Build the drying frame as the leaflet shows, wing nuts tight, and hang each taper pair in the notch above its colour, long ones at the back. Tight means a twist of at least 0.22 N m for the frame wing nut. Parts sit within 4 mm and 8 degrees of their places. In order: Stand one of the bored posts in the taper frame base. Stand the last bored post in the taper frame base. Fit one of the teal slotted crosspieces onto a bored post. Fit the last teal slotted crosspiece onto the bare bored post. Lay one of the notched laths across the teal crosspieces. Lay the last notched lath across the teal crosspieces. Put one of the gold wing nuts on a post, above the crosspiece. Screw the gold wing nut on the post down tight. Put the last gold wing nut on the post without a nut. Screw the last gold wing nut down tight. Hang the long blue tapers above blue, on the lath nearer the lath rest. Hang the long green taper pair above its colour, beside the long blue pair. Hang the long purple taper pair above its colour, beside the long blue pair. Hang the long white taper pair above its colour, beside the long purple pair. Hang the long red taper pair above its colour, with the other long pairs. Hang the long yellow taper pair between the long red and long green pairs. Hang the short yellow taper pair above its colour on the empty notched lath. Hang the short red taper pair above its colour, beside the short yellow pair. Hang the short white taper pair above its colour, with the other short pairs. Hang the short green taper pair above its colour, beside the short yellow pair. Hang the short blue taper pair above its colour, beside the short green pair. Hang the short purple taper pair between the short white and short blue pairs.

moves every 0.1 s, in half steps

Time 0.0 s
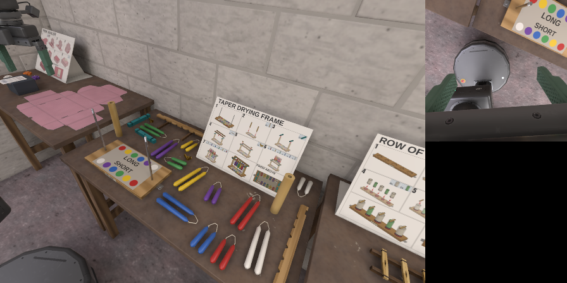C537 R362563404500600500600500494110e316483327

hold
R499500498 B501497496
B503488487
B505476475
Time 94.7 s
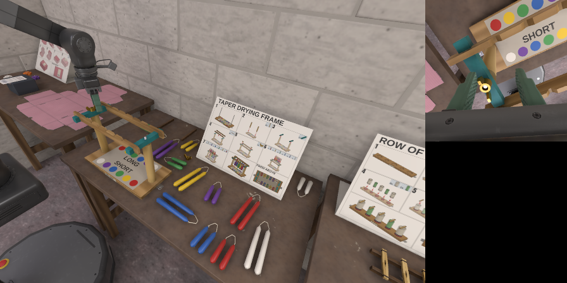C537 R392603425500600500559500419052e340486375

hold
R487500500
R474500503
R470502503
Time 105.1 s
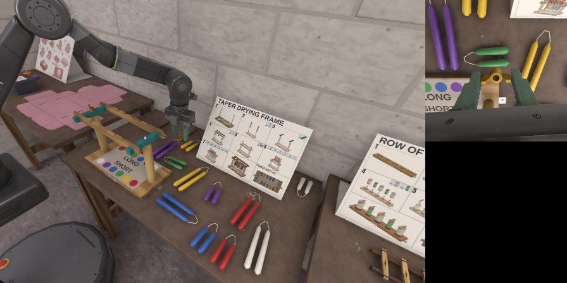C537 R473623415501600501589500455041e397520392

R469382467498498501500
R469386467498498501500
R471398468498496501500
R470416466
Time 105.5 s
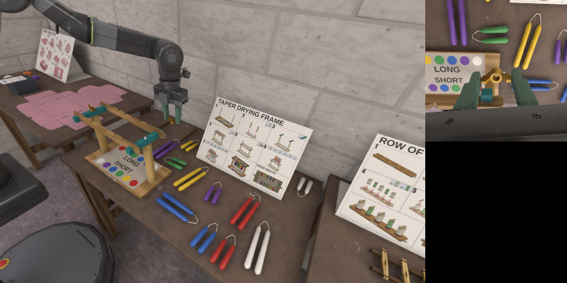C537 R468602409501600500590499457041e386507384

R459448454500496500500
R447476440500496500500
R438496431500496500500
R437506429500494500500
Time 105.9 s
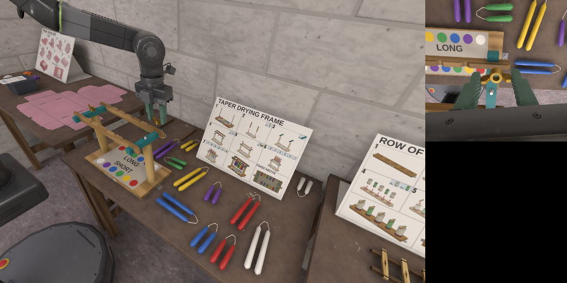C537 R455596395501600500592499460041e375498376

R448508442
R465504460498498501500
R481502481
hold
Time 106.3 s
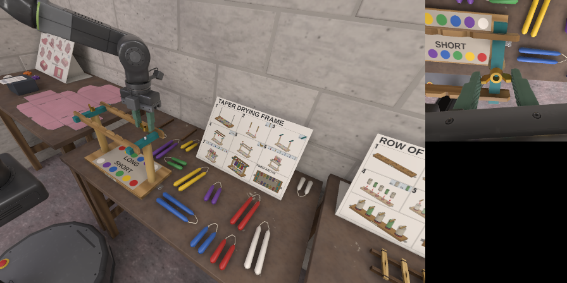C537 R449597387500600500592500461041e369494371

R498498501
hold
R497500499
R495506496503500501500
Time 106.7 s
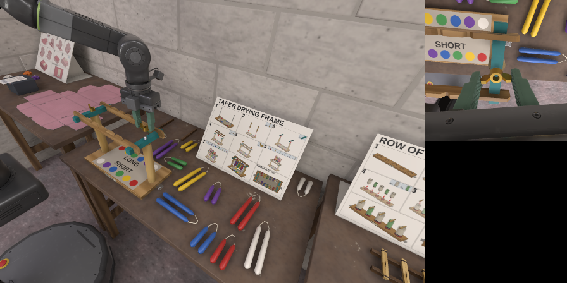C537 R449597387500600500592500461041e369494371

R494514489504500503500
R494518489
R496518493
R496514497
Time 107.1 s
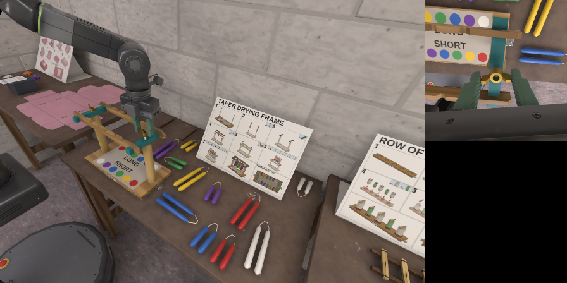C537 R449601385499600501592502461041e371494371

R497510499
R497508499
R497508499
R498504501500500500500
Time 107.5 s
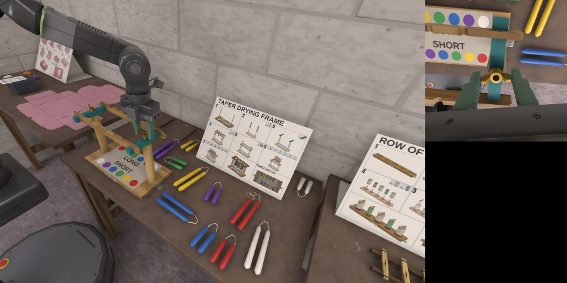C537 R449603385499600501592502461041e372495371

hold
R498500501500500500500
hold
R498500501500506500500
R498500501500532500500
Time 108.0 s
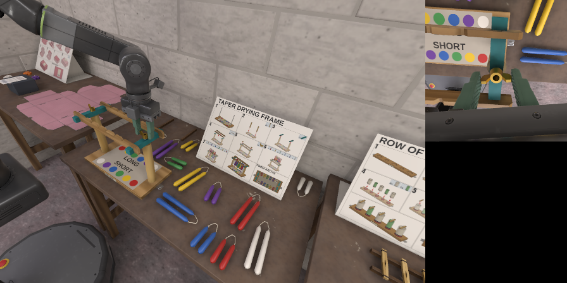C537 R449603385498600501590502457041e372495371

R498500501498562501500
R498500501498576501500
R498500501498578501500
R498500501500578500500
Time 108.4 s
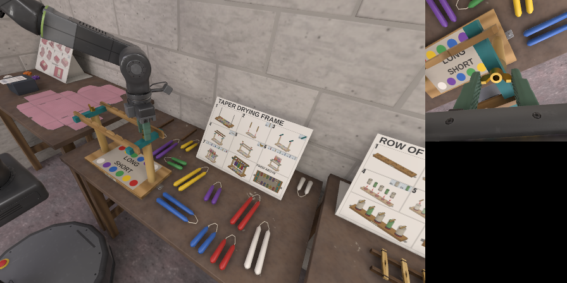C537 R449603385498600501559502419041e372495371

R498500501500572500511
R498500501500544500500
R498500501500516500500
hold
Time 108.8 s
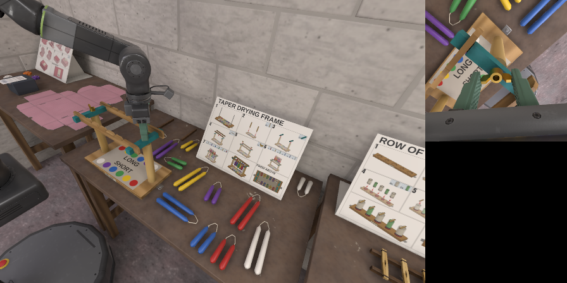C537 R449603385498600501527502404041e372495371

hold
R497498499
R500496500
R515490503499500498500
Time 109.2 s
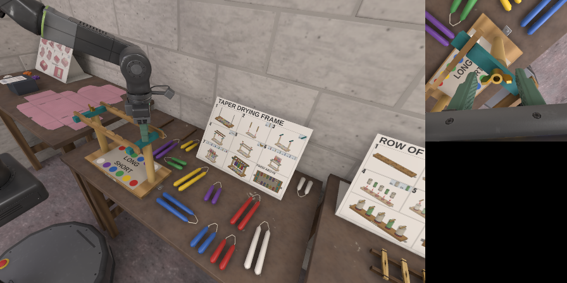C537 R449603386498600501527502404052e373495371

R531484506498500496500
R531490486
R523496463499500498500
R514498454
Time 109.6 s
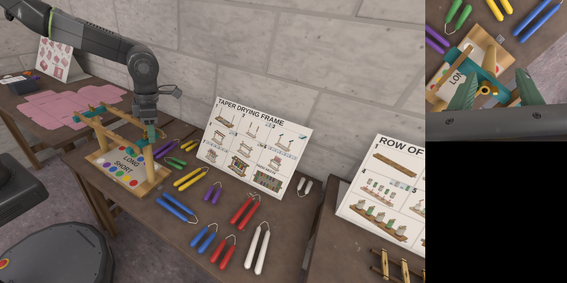C537 R456601381500600500527500404052e376497370

R502498453
R484498458
R471498468
R463498481
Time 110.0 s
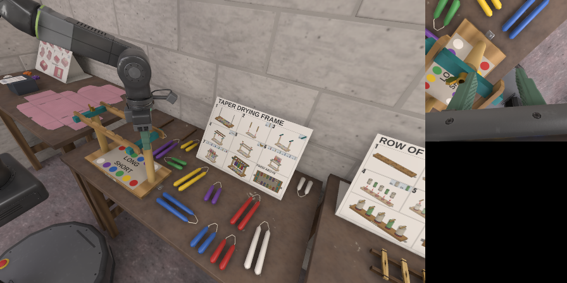C537 R453602373500600500527500404052e374495367

R457498496
R458498516
R469498530
R485500540
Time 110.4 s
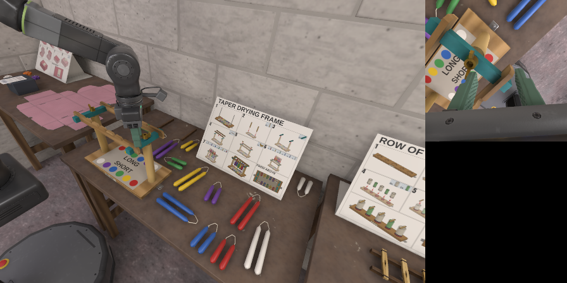C537 R446601376501600500527500404051e368492367

R502500542
R520500537
R533500523
R541498505
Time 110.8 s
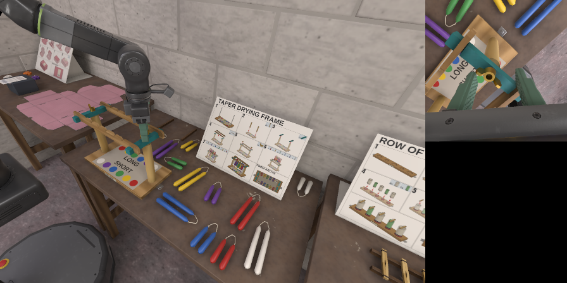C537 R451602383500600500527500404052e372495370

R540498485
R527500470
R510500460
R491498457
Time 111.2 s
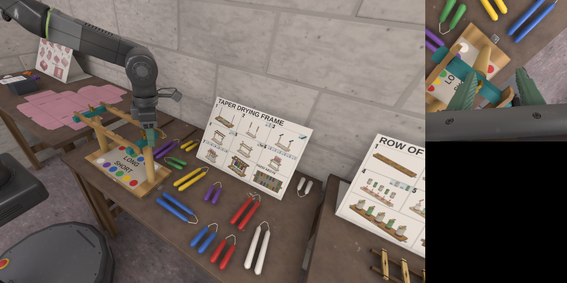C537 R456602378500600501527501404052e376497369

R476498460
R464498476
R456498494
R457498514
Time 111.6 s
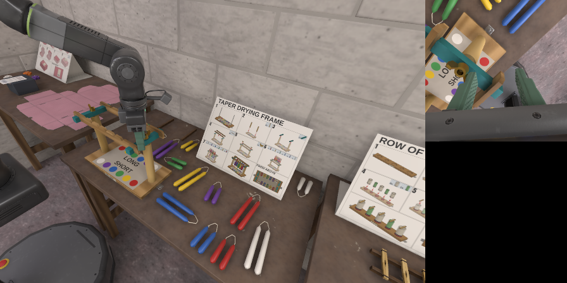C537 R450602373500600500527500404052e371494366

R465498528
R482498539
R500500543
R518500538
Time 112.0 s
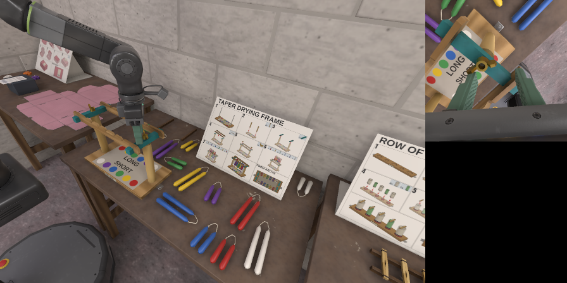C537 R447602381500600500527500404051e369493368

R532500526
R541498508
R540498490
R528500471
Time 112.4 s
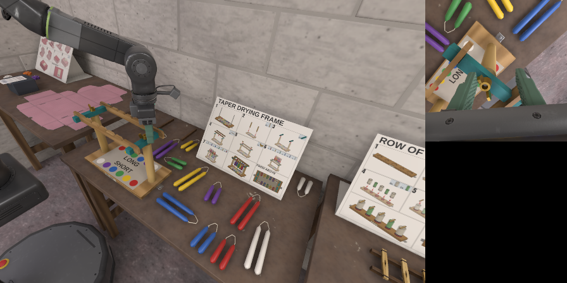C537 R455602381500600500527500404052e375496370

R513500461
R493498458
R478498460
R463498474
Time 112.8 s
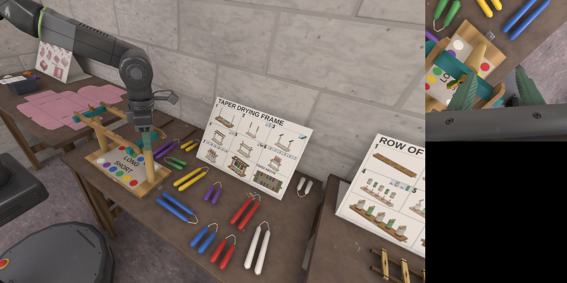C537 R453602373500600501527501404052e375496367

R454498491
R457498512
R467498527
R481498537
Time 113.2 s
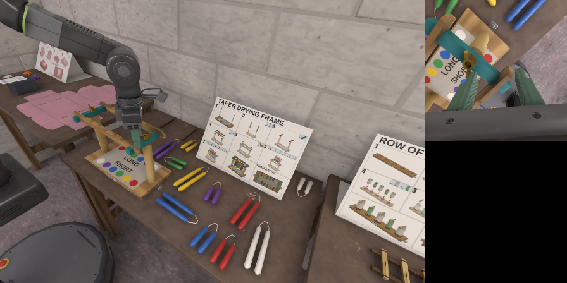C537 R446602376500600500527500404051e369493367

R498500542
R515500540
R530500527
R539500509
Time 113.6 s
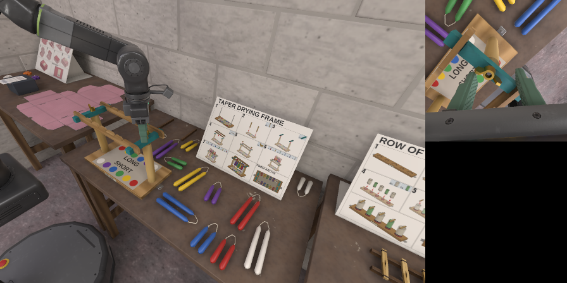C537 R450602383500600500527500404052e372495370

R541500492
R530498475
R516498462
R498498458
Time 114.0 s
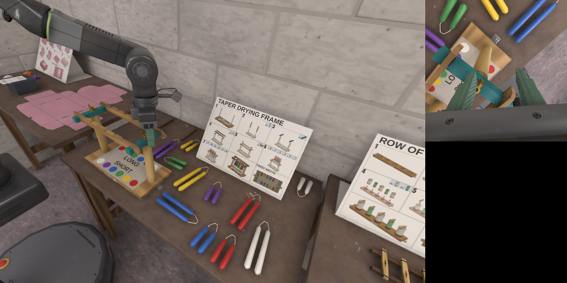C537 R456602378500600500527501404052e376497369

R483498459
R465498473
R455498488
R456498508
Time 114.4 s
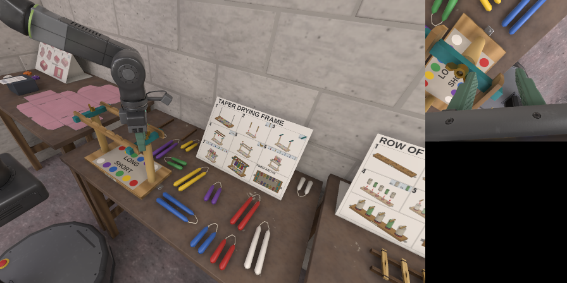C537 R449602373500600500527500404051e372494366

R463498524
R479500536
R495500541
R512500539
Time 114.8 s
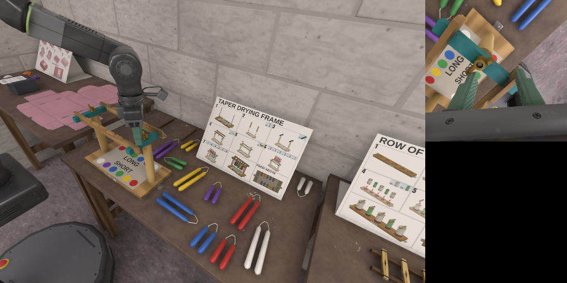C537 R446602379500600500527500404051e369493368

R530500531
R539500513
R539500497
R523498492
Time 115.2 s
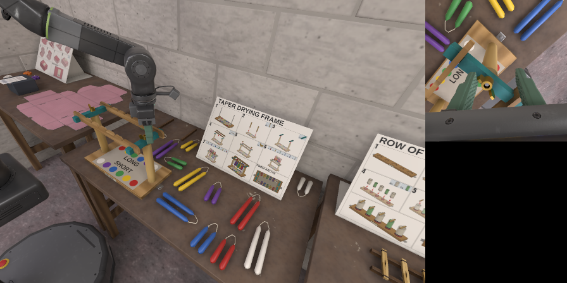C537 R454603383500600500527500404052e375496371

hold
hold
hold
R487498505
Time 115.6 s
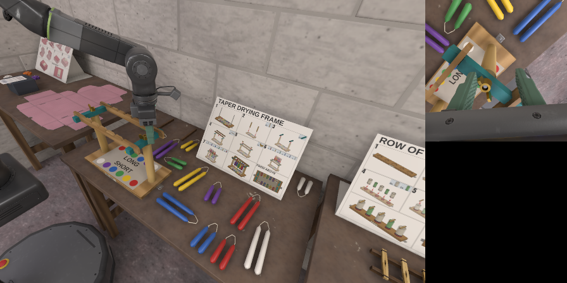C537 R454603382500600500527500404052e376497371

R476498511
R471500513
R473504512500500500494
R481512508
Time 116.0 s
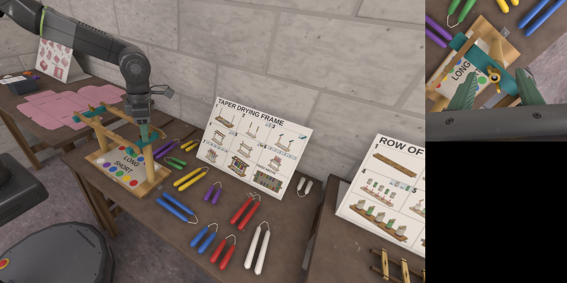C537 R449604385500600500527500404052e372495371

R493516504
hold
R497502499
R497498499500500500470
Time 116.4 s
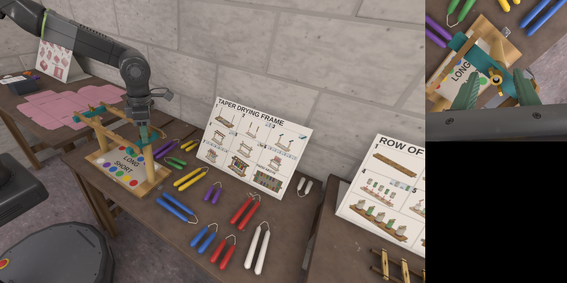C537 R449606385500600500527500404036e373495372

R497498499
hold
R497500499499500498497
R497500499499506498500
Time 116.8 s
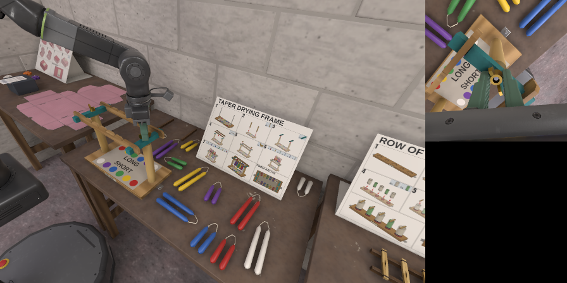C537 R449606385500600500527500404017e373495372

R497500499500542500500
R497500499500580500500
R498500501500596500500
R498500501500598500500
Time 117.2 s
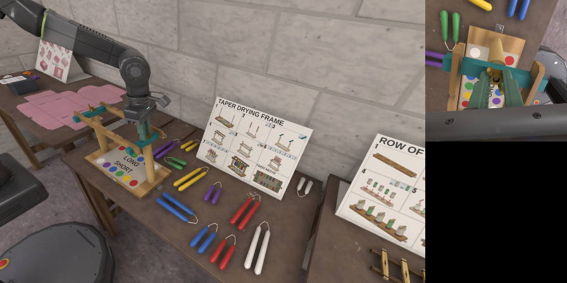C537 R449606385500600500468500405017e373495372

R498498501500598500500
R498498501502598499500
R498498501502600499500
R498500501500600500500
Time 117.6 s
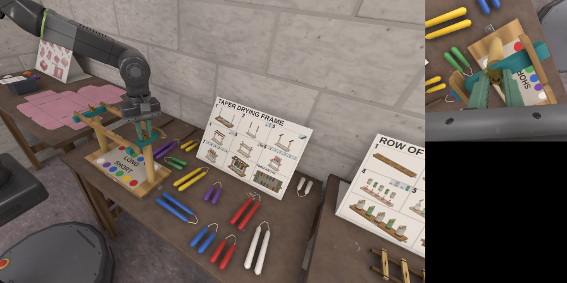C537 R449605385500600500411500454018e373495372

R498500501500600500500
R498500501499592498500
R498500501499558498500
hold
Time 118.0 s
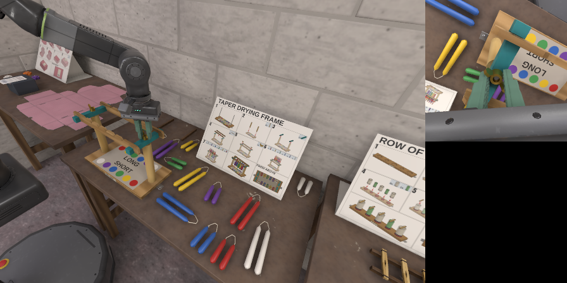C537 R449605385500600500400500504019e373495372

hold
hold
R498500501500504500527
hold
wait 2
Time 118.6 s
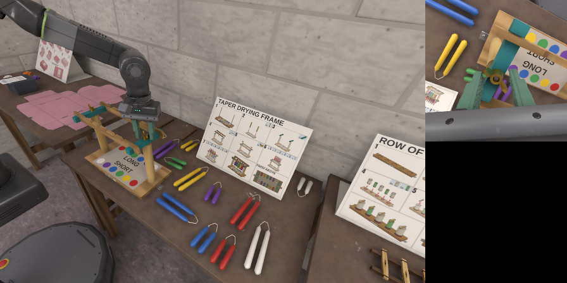C537 R449606386500600500400500505045e373495372

R497498499
hold
hold
hold
R497476499
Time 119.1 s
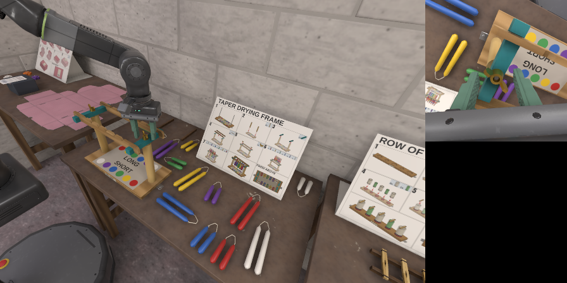C537 R449606386500600500400500505046e373495372

R501456497502498499500
R511454487504490500500
R525464475509478500500
R547472461514464501500
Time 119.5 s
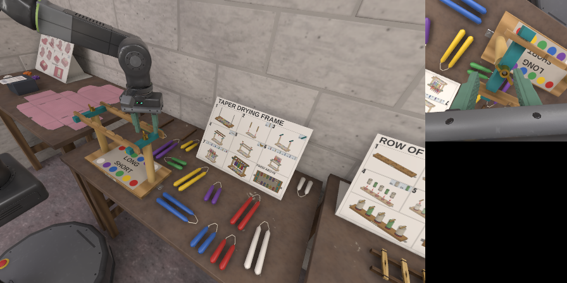C537 R453596382500600505400500493046e371494369

R561478449520456503504
R562502446518458504500
R557528449515462503512
R554558453514466504500
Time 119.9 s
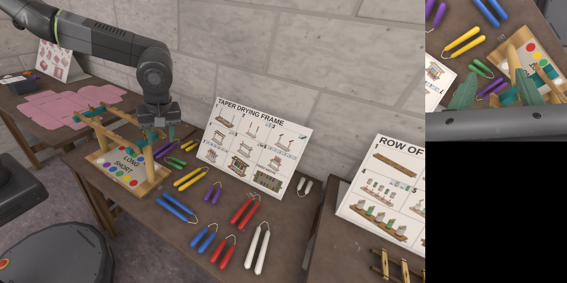C537 R467599370493598517407500463058e384501363

R551580452512468505500
R552592449511466508500
R552592449512464509500
R552594449512462509500
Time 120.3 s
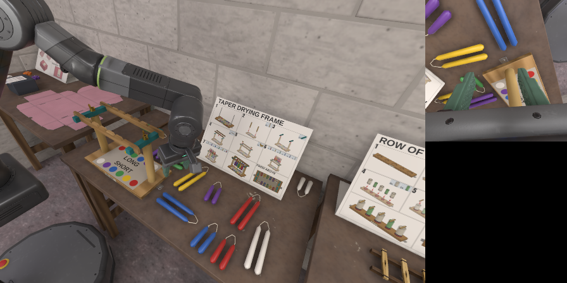C537 R478617360483596522418499442058e405518358

R552592449512462509500
R552592449512462509500
R547590452512466509500
R529590466508476507500
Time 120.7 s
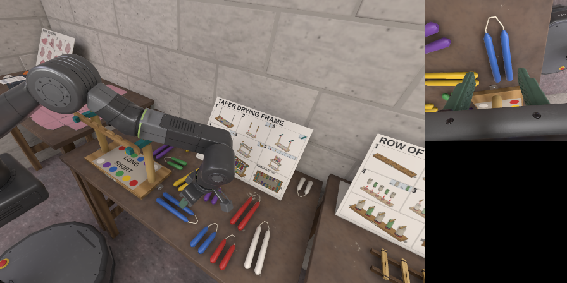C537 R490640348467591524440500420058e424546351

R510584485504484503500
R496566497
R492546502500498500500
R494522501
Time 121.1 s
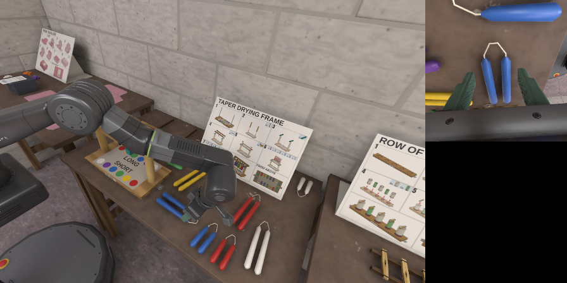C537 R490653347465590524444500417058e429559351

hold
R498498501
hold
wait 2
R494516501
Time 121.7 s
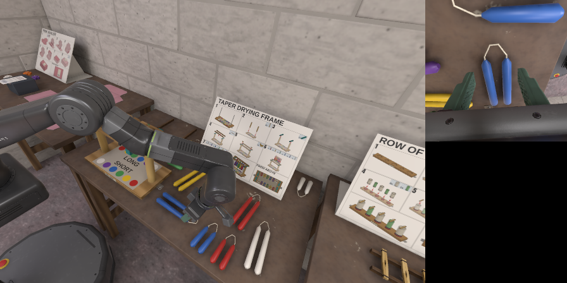C537 R490654348465591523444500417058e429559351

R490534503
R490534503
R492524502
hold
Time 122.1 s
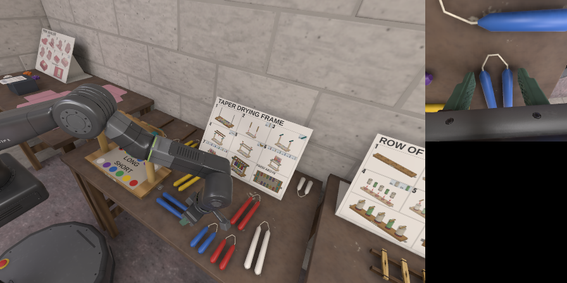C537 R489661348465591523444500417058e430562351

hold
R497498499500500500487
hold
hold
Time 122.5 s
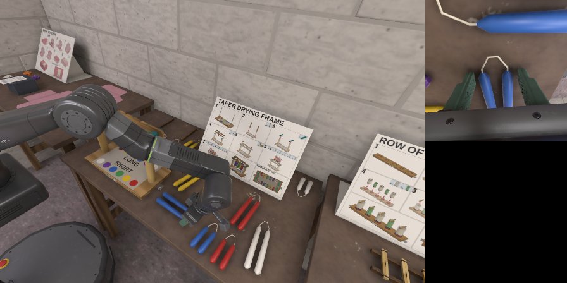C537 R489662348464590523444500417058e430562351

hold
hold
hold
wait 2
R502482499493500488500
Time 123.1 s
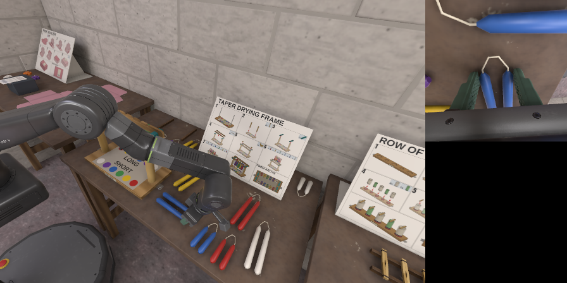C537 R489662348464590524444500417047e430562351

R504462495484500475500
R506440494476500463500
R508430493469500455500
R510422493468500454500
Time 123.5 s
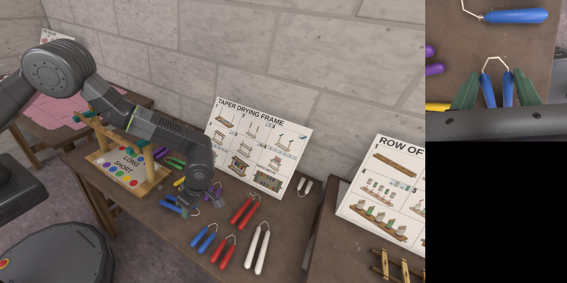C537 R491648347494600504444500417047e421540356

R510418493472500456500
R506406494481500469500
R500396500490500485500
R489390508494500494500
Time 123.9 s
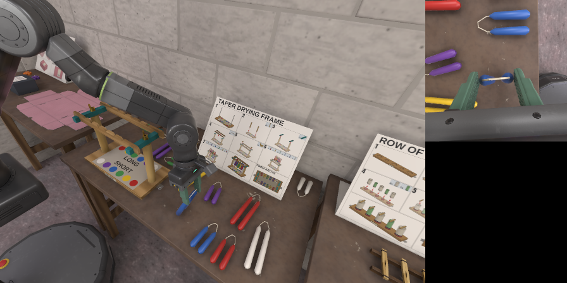C537 R492627346513599491444500417047e408521360

R477388521
R466390534499500498500
R458392541
R456392544499498498500
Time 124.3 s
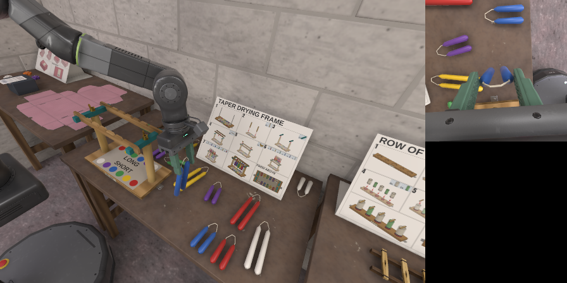C537 R486606353515598490444500417047e394508362

R456392544
R457392543499500498500
R457394543
R456394544497500499500
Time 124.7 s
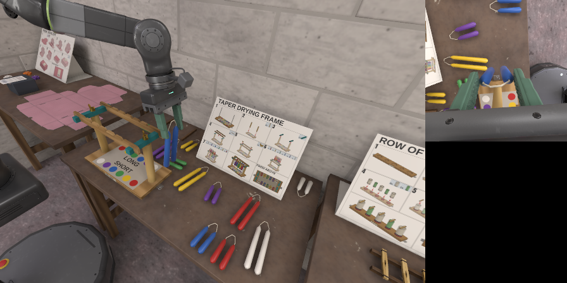C537 R476580364516598489445500417047e379497365

R456396544
R456412544499500498500
R455432547
R442456561498498496500
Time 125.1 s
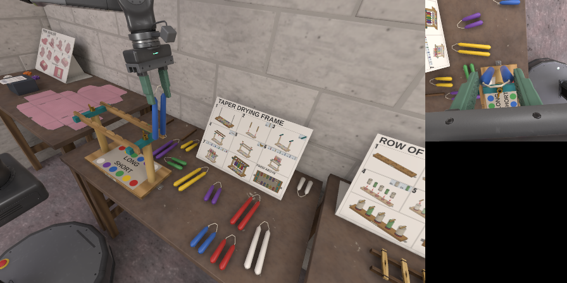C537 R466562375518598488445500417047e367492366

R429476575497498495500
R418490585497500495500
R415498587498500496500
R415506587498498496500
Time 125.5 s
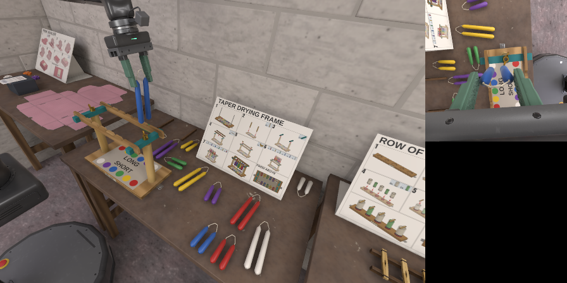C537 R451560391521597486445500416047e353487368

R417512586498498496500
R423520580
R433524570499500498500
R451522552499500498500
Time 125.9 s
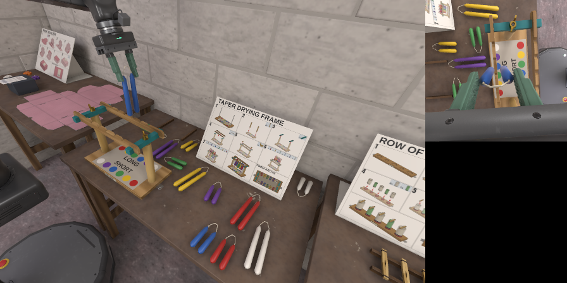C537 R434565409524596484446500416047e345486370

R466516534
R483508516500500500500
R495502503
hold
